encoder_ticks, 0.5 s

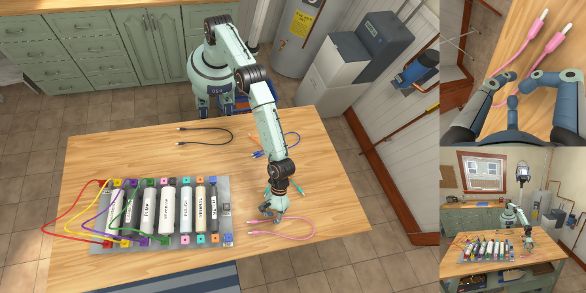R joints -8 71 38 -18 28 -154, 837 85 47, 62 -5 -78, -78 6 -63, 9, tips 0 0 147, 16 9 108, -17 9 108. Torso joints 304. Base. Camera 884 -197 937, -42 12 -90, 19 98 4
1957,2852,2485,1840,2371,292,9,0,0,147,16,9,108,-17,9,108,304,0,0,2048

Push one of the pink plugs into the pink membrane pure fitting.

1960,2866,2481,1820,2351,311,9,0,0,147,16,9,108,-17,9,108,304,0,0,2048
